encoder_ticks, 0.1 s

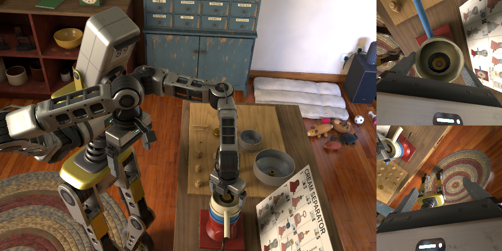R joints 157 36 -121 91 -39 105 -134, 354 -192 1330, 0 0 -100, 0 -100 0, 110. L joints 92 19 -99 77 -91 89 146, 509 103 985, 0 14 -99, 100 -3 0, 106. Torso joints 467. Base. Camera 840 -676 2036, -41 63 -66, 82 57 4
3838,2456,672,3078,1604,3242,528,110,3100,2269,916,2928,1018,3059,3708,106,467,0,0,2048

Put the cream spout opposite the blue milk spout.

3838,2456,672,3078,1604,3242,529,110,3100,2269,916,2928,1018,3059,3708,110,467,0,0,2048
